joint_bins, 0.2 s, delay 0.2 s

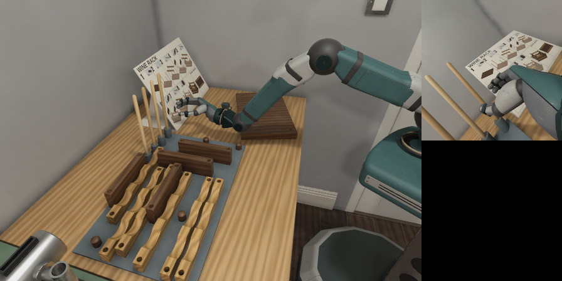R joints -29 63 83 -60 83, 730 407 893, 42 91 0, 90 -41 15, 40, tips 15 19 125, 21 75 126, 4 74 125. Torso joints 527. Base. Camera -48 853 1403, 64 -48 -60, -62 -79 -3

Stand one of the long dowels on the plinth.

126 136 108 140 128 107 128 128 128 128 128 128 128 128 128 128 128 128 128
